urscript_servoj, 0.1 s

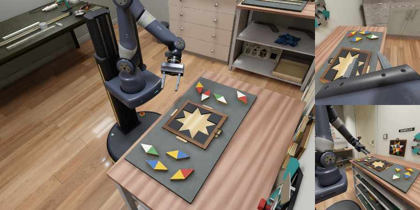R joints -35 14 118 -63 71 -59, 394 6 181, 45 -71 -54, -80 -58 11, 57. Torso joints 434. Base. Camera 998 -530 845, -58 43 -69, 67 74 -10
servoj([-0.6114, 0.2422, 2.0677, -1.1003, 1.2338, -1.0253])
rq_move(122)
set_torso([0.434])
set_base([0.000, 0.000, 0.0000])

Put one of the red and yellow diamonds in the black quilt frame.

servoj([-0.6997, 0.3264, 2.0201, -1.0793, 1.1405, -1.0120])
set_base([0.000, 0.000, 0.0001])
